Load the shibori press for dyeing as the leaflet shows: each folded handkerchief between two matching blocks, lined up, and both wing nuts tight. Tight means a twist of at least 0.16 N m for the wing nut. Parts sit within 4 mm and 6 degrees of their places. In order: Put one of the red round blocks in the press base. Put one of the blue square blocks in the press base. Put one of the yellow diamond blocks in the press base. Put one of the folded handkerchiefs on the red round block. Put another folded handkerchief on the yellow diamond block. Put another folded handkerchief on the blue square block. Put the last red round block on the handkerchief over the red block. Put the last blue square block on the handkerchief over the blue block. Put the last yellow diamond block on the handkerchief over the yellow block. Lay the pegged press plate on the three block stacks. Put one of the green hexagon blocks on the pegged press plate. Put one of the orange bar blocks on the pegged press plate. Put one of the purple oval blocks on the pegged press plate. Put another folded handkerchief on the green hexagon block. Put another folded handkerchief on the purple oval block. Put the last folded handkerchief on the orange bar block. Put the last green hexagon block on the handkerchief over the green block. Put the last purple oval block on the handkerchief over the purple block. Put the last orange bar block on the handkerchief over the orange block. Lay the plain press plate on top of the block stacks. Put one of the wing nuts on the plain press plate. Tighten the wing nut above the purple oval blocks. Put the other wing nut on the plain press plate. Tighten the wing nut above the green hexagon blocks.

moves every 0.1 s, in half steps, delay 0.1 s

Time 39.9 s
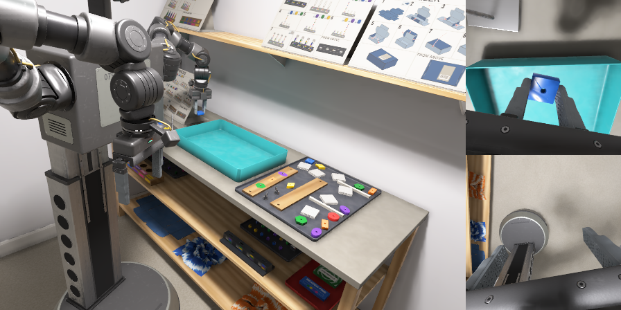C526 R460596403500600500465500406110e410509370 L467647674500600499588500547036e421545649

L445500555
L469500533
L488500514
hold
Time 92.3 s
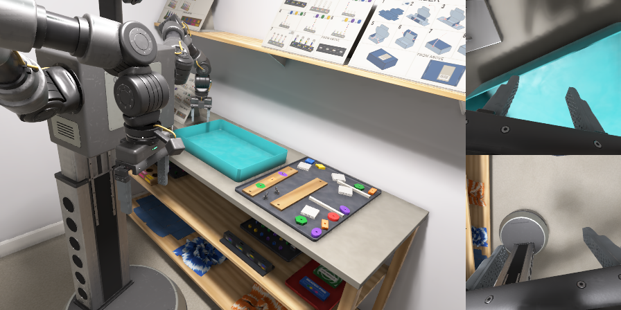C526 R465596393500600500459500409110e412509365 L477657666500600500600500508069e438540643

B567497452
B564497455
B558497457
B552498462
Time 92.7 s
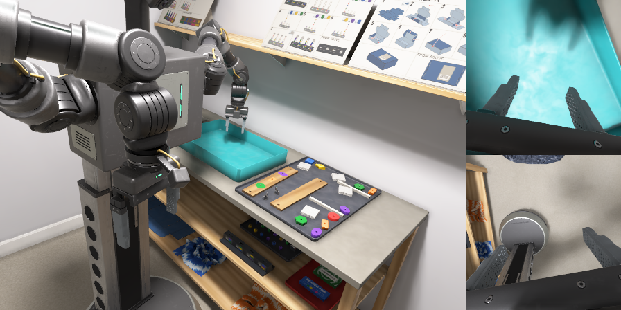C526 R472597369500600500446500416110e415509350 L523657638500600500600500493069e481540621

B544498470
B534499477
R498498504 B523499484
L496502505 B511499493
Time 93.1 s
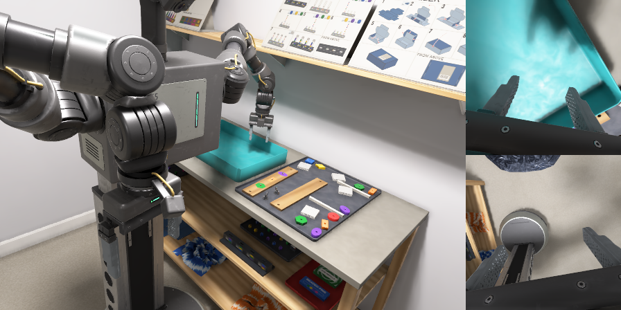C526 R474597354500600500439500421110e415509339 L548656618500600501599500484069e508540602

hold
R495496507 L493500506
hold
hold
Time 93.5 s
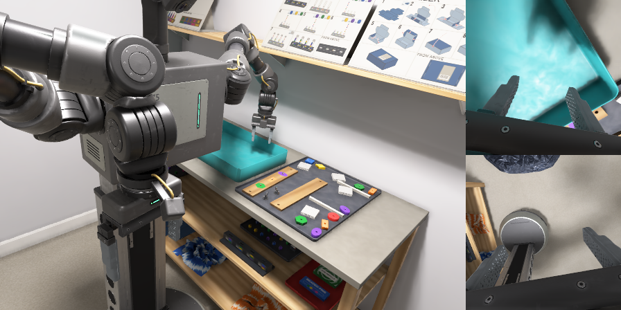C526 R474596354500600500438500421110e416509338 L549657617500600500599500484069e511540599

hold
L501480498 B500500500
L502460496
L511452479
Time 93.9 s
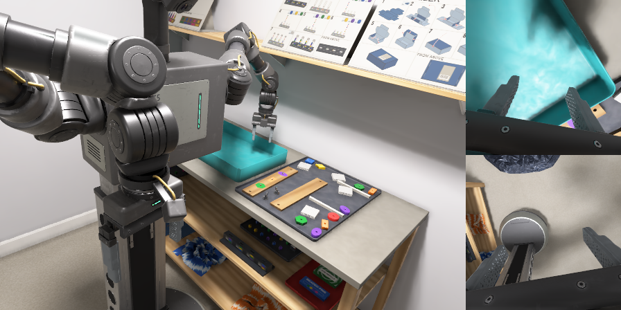C526 R474596354500600500438500421110e416509338 L550654616500600500599500484069e511539599

L526456454
L545474423
L561494402
L564514394
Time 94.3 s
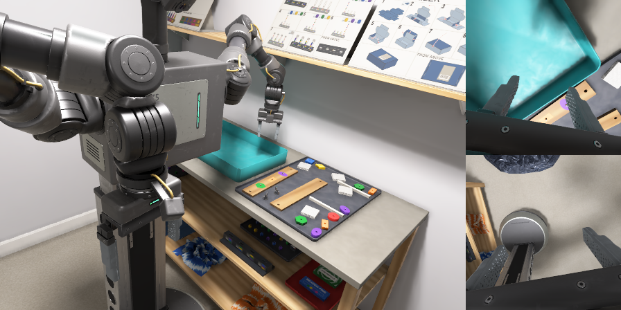C526 R474596354500600500438500421110e416509338 L556646604500600501599500484069e513532597

L561526400e565530499
L562540413
L565550432
L581560456
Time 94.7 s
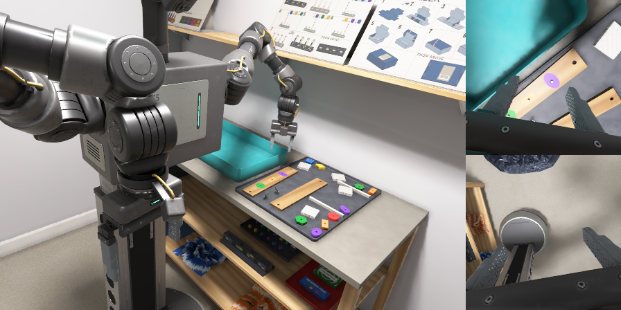C526 R474596354500600500438500421110e416509338 L570653585500600500599500484069e527537596

L601564477
L610558492
L614548496
L620532498
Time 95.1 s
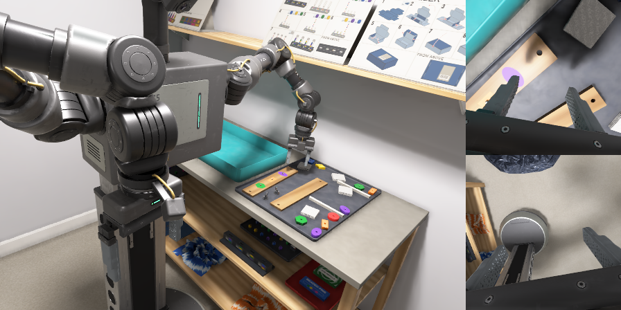C526 R474596354500600500438500421110e416509338 L591666580499600500599501484069e548549591

L627516497
L627504497
L627500497
L617500499
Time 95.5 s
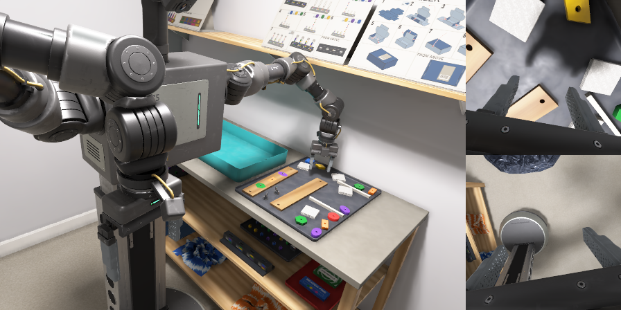C526 R474596354500600500438500421110e416509338 L618669579500600500599500484069e567559580

L604500500
L582498500
L556498500
L528498501
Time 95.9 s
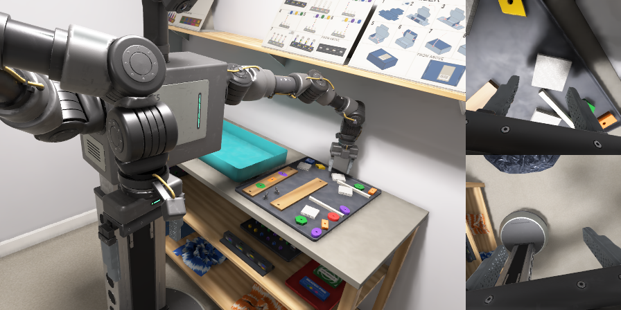C526 R474596354500600500438500421110e416509338 L638669578500600499599500484069e582572562

L510498502
hold
hold
hold
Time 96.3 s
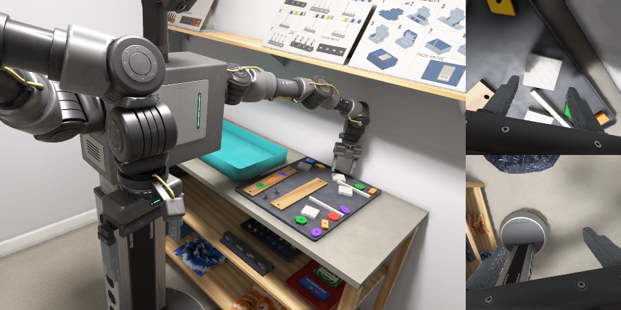C526 R474596354500600500438500421110e416509338 L640669578500600500599500484069e586575556

hold
L497512507
L492524514500498500500e499510502
L495534513e500518496
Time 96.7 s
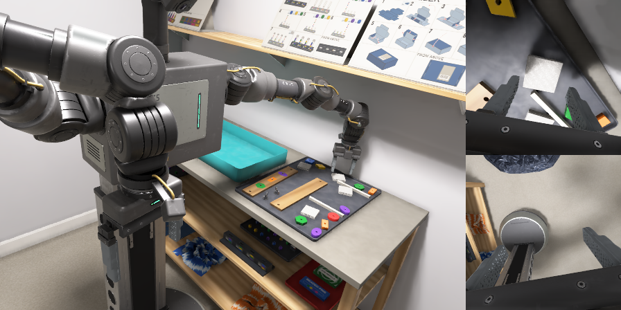C526 R474596354500600500438500421110e416509338 L640671579500600500599500484069e586576556

L498538506
L499534502
L500522500
L500510500
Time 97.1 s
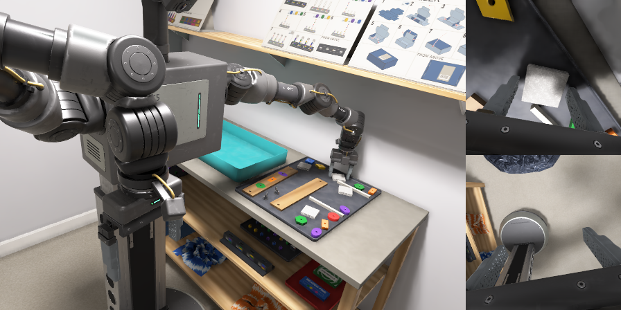C526 R474596354500600500438500421110e416509338 L639678581500600500599500485069e586581554

hold
hold
L500498500500500500480
hold
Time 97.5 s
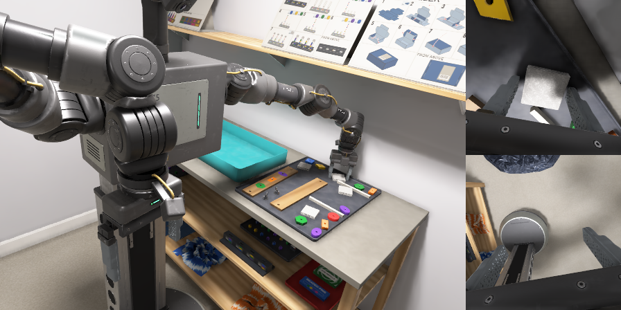C526 R474596354500600500438500421110e416509338 L639679580500600500599500485069e586582554

hold
L500500500
hold
hold
L500500500500500500493
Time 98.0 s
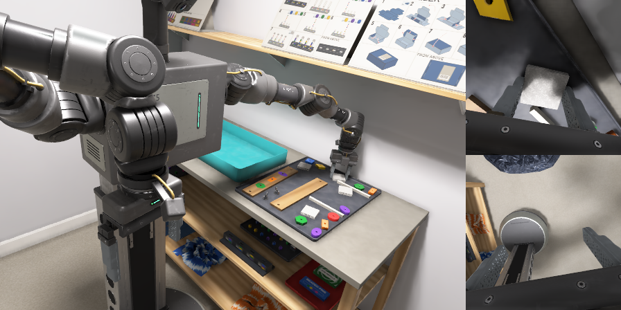C526 R474596354500600500438500421110e416509338 L639679580500600500599500485055e586582554

L500500500500500500504
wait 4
L500480500
L496462500
L475450503
L449450503
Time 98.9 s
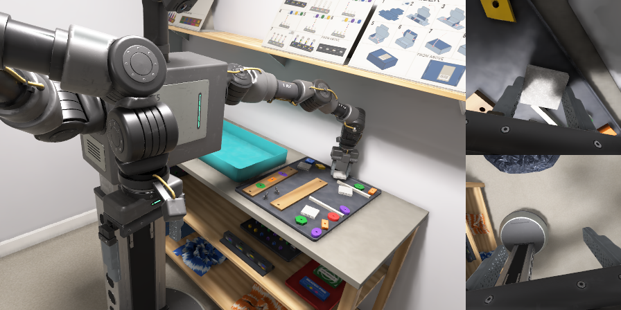C526 R474596354500600500438500421110e416509338 L638674580500600500599500485055e585578556

L422460504500498500500
L402478502498494499500
L384490502497490501500
L378496501497488501500e418450567
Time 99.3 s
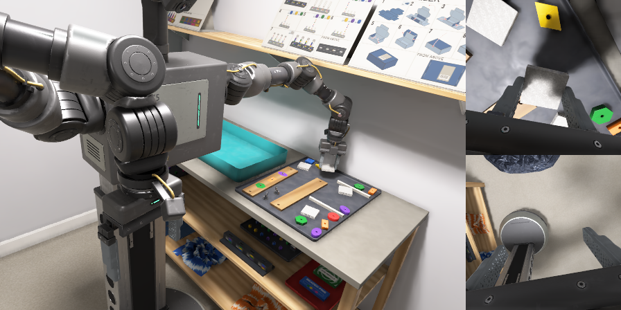C526 R474596354500600500438500421110e416509338 L621667581501600501599499487055e572563575

L373494503499488502500e414456561
L373490503499486502500
L375476504499484502500
L379460504497484501500
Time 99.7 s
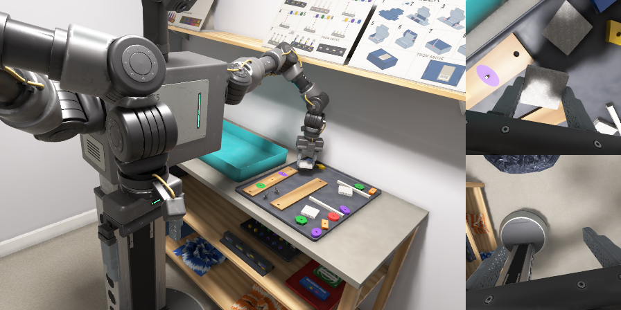C526 R474596354500600500438500421110e416509338 L595665582500600501600500497055e554552588

L383446510497484501500
L389440517499484502500e393446527
L405442536499486502500
L416446560499486502500
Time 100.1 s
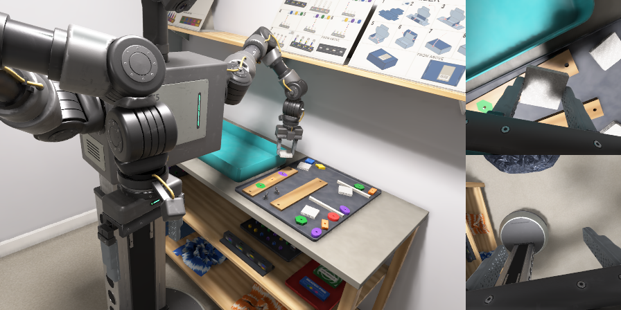C526 R474596354500600500438500421110e416509338 L571654585500600501600500508055e533541596

L427462582500488500500
L432478595500490500500
L436490601
L438496596500496500500e449500503
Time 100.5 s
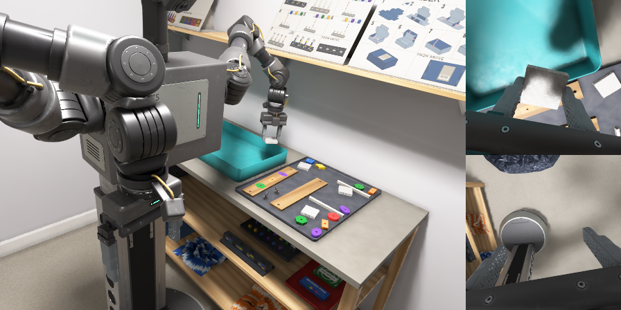C526 R474596354500600500438500421110e416509338 L556647603500600500599500516055e515532597

L451500575
L466500551
L481498529
hold
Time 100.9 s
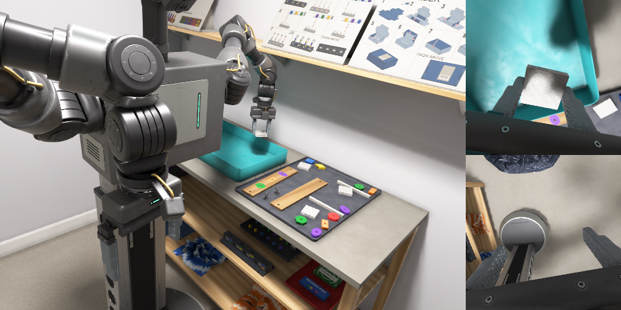C526 R474596354500600500438500421110e416509338 L546647617500600500598500518055e507532598

L500500500
hold
hold
hold
B496500503
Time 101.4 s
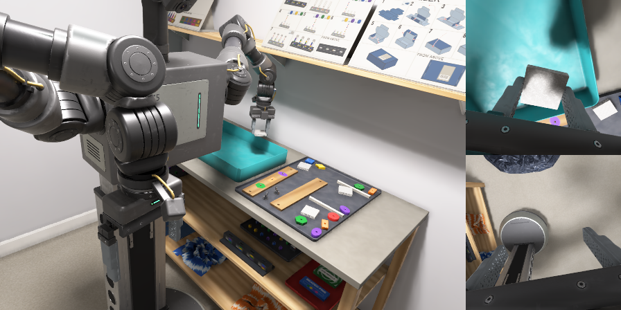C526 R474596354500600500438500421110e416509338 L546647618500600500598500518055e506532598

B488500509
B477500517
B466499525
R494494508 L492502508 B455499532
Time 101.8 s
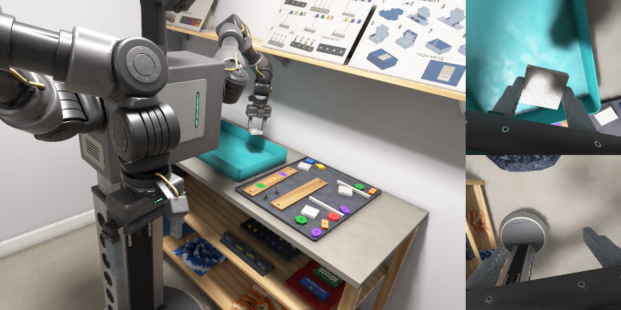C526 R474597357500600500440500420110e416509340 L540646623500600501598500520055e500532603

L492500508 B447498537
R497498503 B441498542
L496498500 B437497546
L498500499 B434497548
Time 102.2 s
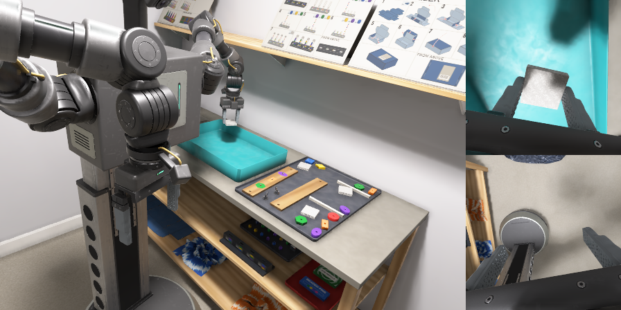C526 R470596377500600500450500414110e415509353 L505647648500600500595500531055e468532622

B432497549
B435497546
B437497545
B443498541
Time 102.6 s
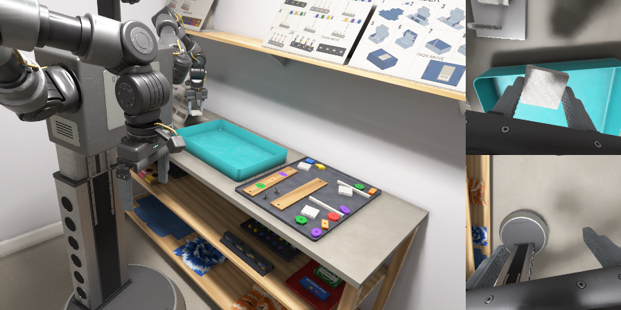C526 R463596400500600500463500407110e412509369 L458647674500600500590500544055e425532643

B450498535
B459499530
B468499523
L506498496 B478499515
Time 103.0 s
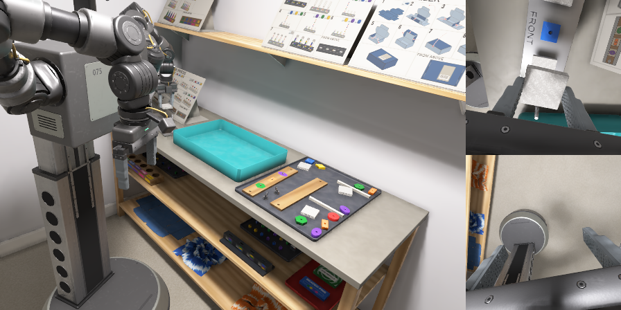C526 R454596418500600500473500404110e408509380 L419647689500600500584500554055e390532654

R503502497 L506498496 B490500507
hold
hold
hold
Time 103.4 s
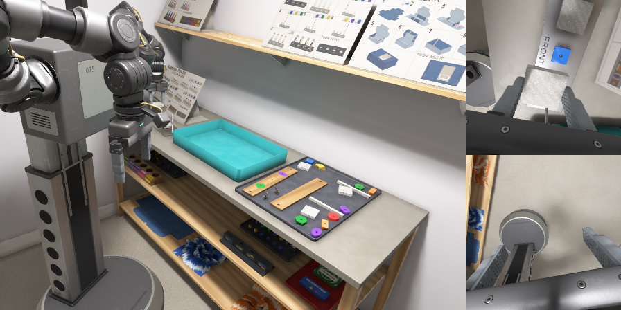C526 R451596422500600500476500403110e406509383 L409647692500600500583500556055e381532657

hold
hold
hold
hold
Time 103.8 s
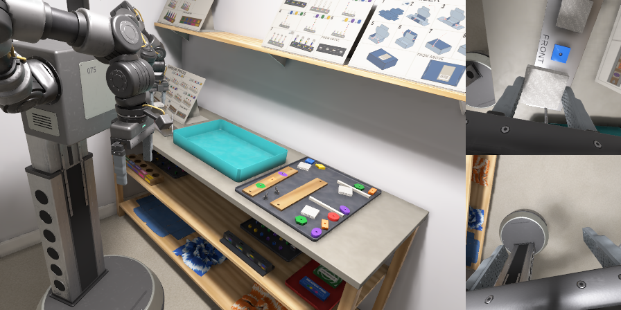C526 R452596421500600500476500403110e406509383 L410646691500600500583500556055e382532657

hold
hold
hold
L506500522
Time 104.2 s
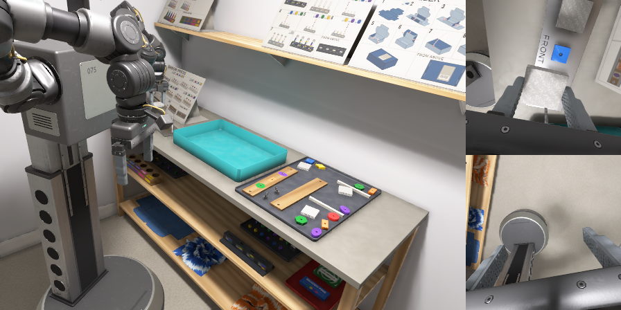C526 R452596421500600500476500403110e406509383 L410646691500600500583500556055e381532657

L514500545
L519502553
L519502549500502500500
L512500529
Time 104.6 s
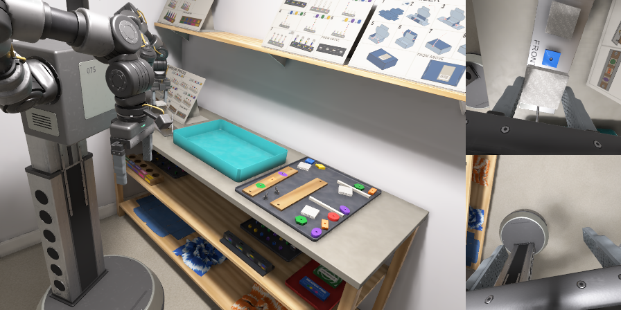C526 R452596421500600500476500403110e406509383 L412646699500600500583500556055e386534659

hold
hold
hold
hold
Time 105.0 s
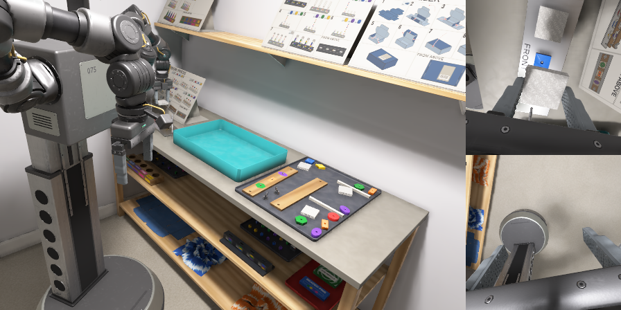C526 R452596421500600500476500403110e406509383 L414647702500600500583500556055e389535661

hold
L497522501
L496544500
L496570500
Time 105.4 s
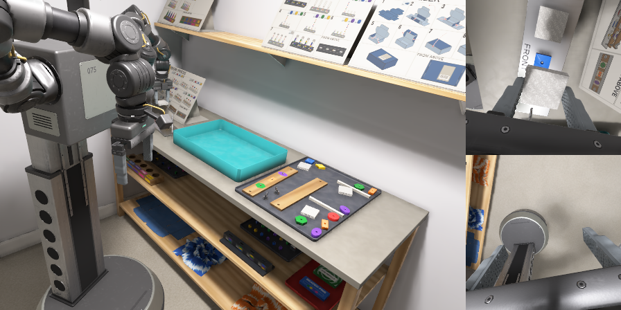C526 R452596421500600500476500403110e406509383 L413648702500600500583500556055e389537661

L495588502
L497592501
L500580500
L500554500
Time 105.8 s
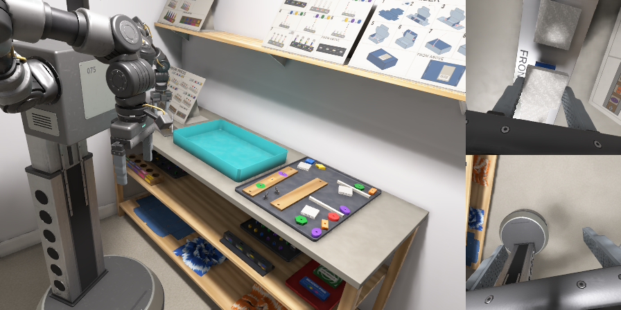C526 R452596421500600500476500403110e406509383 L413665703500600500583500556055e391550664

L498532499
L496514498
hold
hold
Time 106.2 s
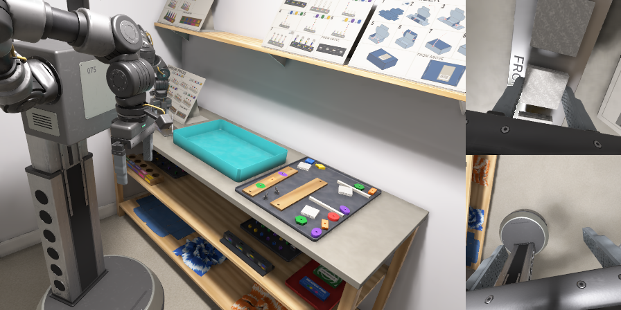C526 R452596421500600500476500403110e406509383 L412674703500600500583500556055e392557665

hold
hold
L500500500500500500511
hold
hold
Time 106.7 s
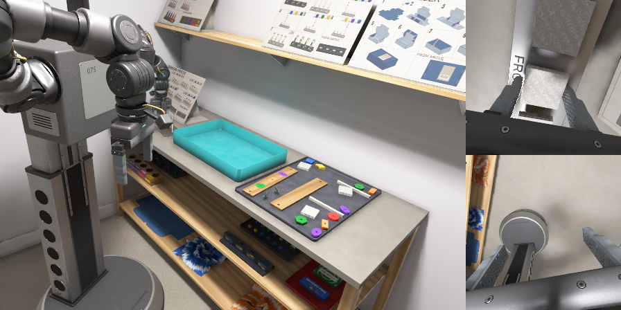C526 R452596421500600500476500403110e406509383 L412674703500600500583500556066e392557665

hold
L500490500
L500470500
L504442495
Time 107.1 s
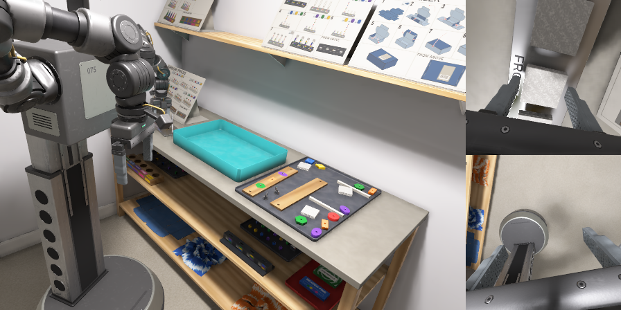C526 R452596421500600500476500403110e406509383 L412672703500600500583500556066e392556665

L514414486
L531402472500504500481
L552408453498512499500e501424483
L573430435498518499500e512440488
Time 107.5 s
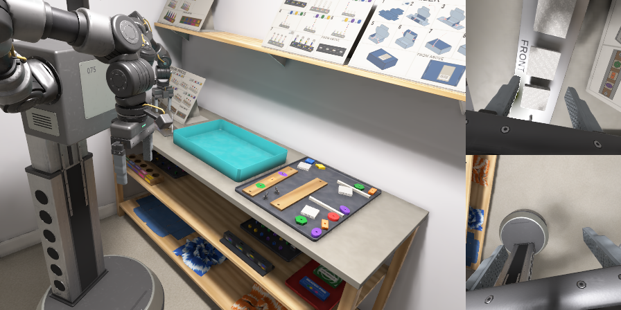C526 R452596421500600500476500403110e406509383 L417654699500600501584500554065e390542663

L588462424500520500500e525464497
L597486419499524502500e541482506
L601496414497528501500e549496512
L596500415498528499500
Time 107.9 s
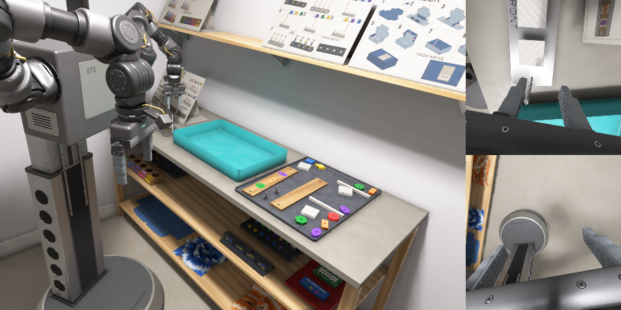C526 R452596421500600500476500403110e406509383 L436647682499600501592500539047e395533662

L596500415498530499500
L596500415500532500500
L596500415500534500500
L599500413498534499500e582530512
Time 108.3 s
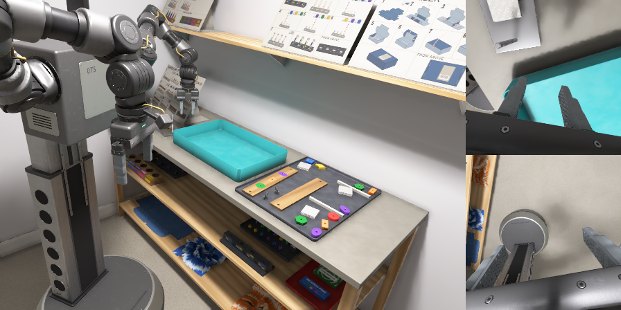C526 R452596421500600500476500403110e406509383 L456647664500600500598500517047e409534665

L598502415498534499500e585540509
L596502415500536500500e591544505
L597500413500538500500e600552499
L599500413500538500500e599562496
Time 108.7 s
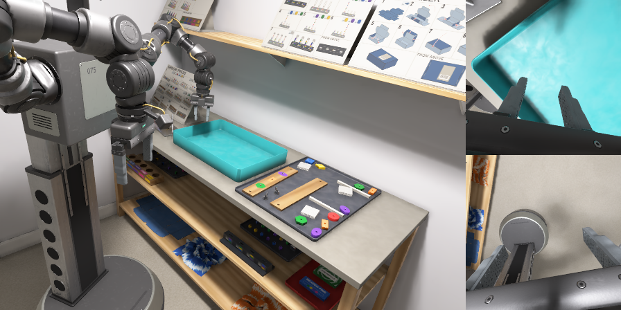C526 R452596421500600500476500403110e406509383 L477647646500600500600500491047e428542666

L596500416500538500500e601570486
L596500415500540500500
L596502415500538500500
L582500428500532500500
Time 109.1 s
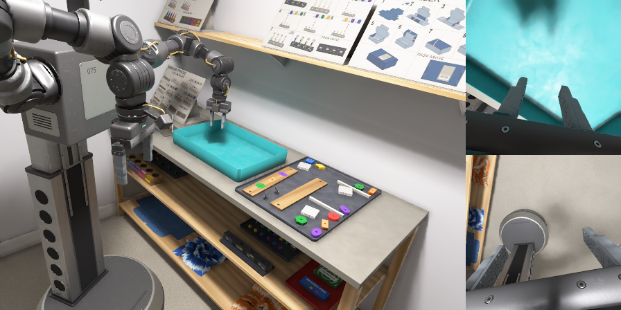C526 R452596421500600500476500403110e406509383 L497647627499600500593500463047e450557663

L555500451500522500500
Re500498500 L534500471501514498500e539510479
L527500477501510498500e533496483
L530498476501510498500e534494482
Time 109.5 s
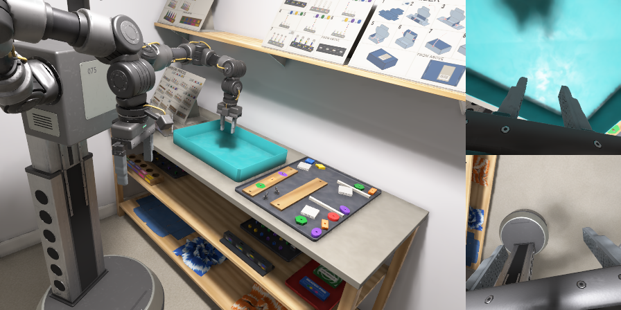C526 R452596421500600500476500403110e406509383 L508647618499600500586500450047e465566657

L528500475500512500500e532498481
L528500475500512500500e529498482
L547500459500518500500e550504464
L573500435500526500500e577496441
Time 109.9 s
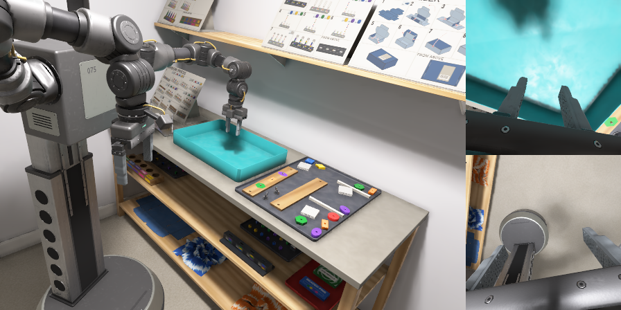C526 R452596421500600500476500403110e406509383 L515647612500600500581500442047e472565652

L590500419500532500500e594480420
L600498412500534500500e596466406
L598498411500534500500e588458394
L596498415501532498500e579460388
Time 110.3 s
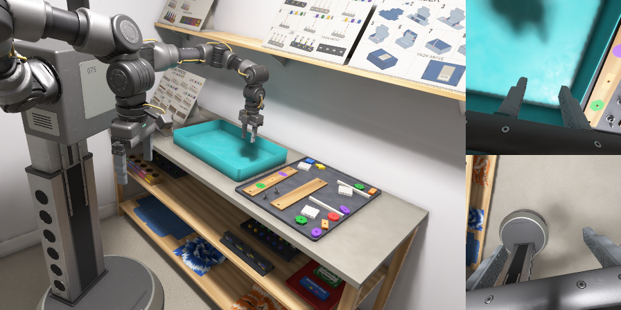C526 R452596421500600500476500403110e406509383 L534647595499600500566501424047e490562636

L597498417501530498500e572476380
L596500416499528497500
L588516420499526497500
L577540430500522500500
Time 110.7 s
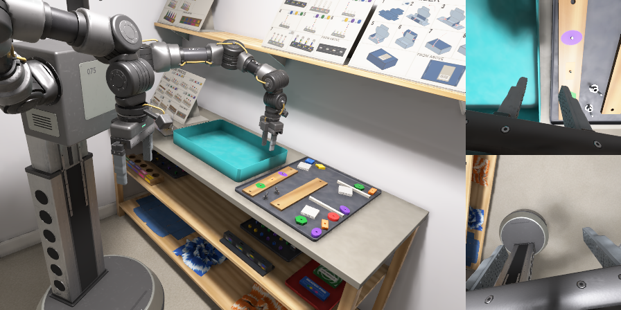C526 R452596421500600500476500403110e406509383 L555647577500600500547500412047e505557611

L555568451500518500500
L529594473501516498500
L508592492499512497500
L499570502498506499500
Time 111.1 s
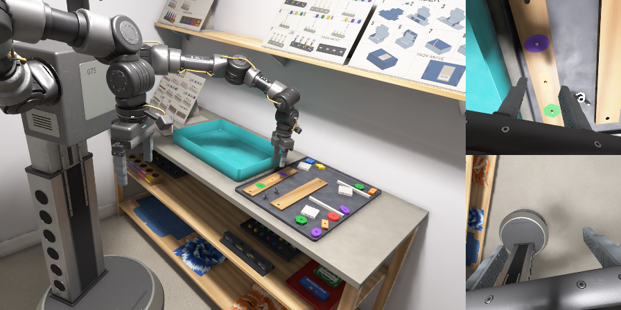C526 R452596421500600500476500403110e406509383 L565662567500600501535501406047e512566588

L497540503
L497518501
hold
hold
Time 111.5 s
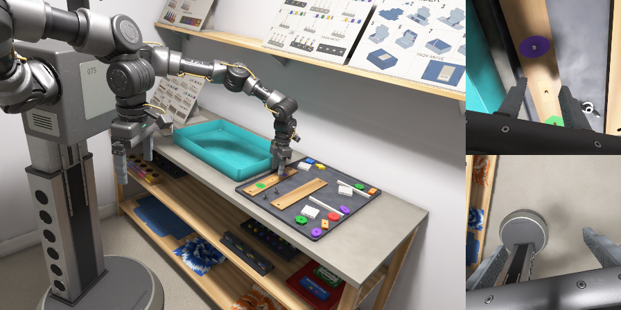C526 R452596421500600500476500403110e406509383 L565669568500600500534500406047e511573585

hold
hold
hold
B501500499
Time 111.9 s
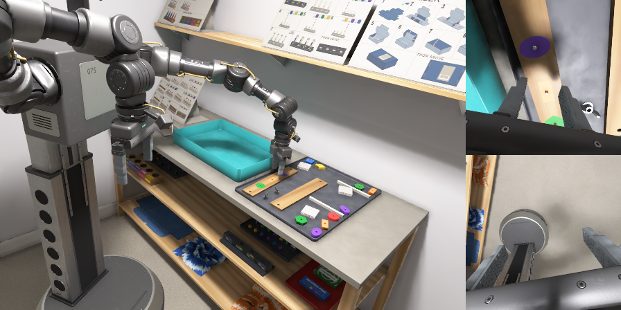C526 R452596421500600500476500403110e406509383 L565669568500600500534500406047e511573585

B509500494
B522500484
B537499473
R509506493 L508506490 B548498463
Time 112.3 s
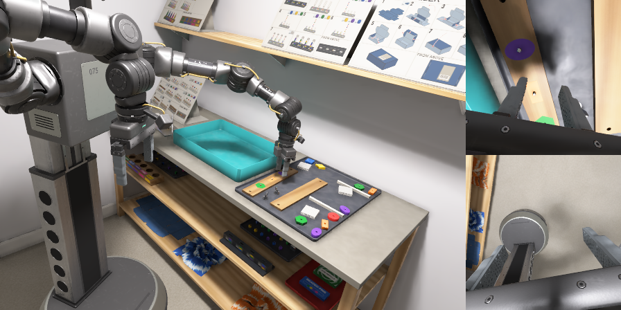C526 R454595418501600499473500404110e407509381 L571668561501600499531499405047e517573582

R508506490 B556498459
B557498460
B555498460
B549498463
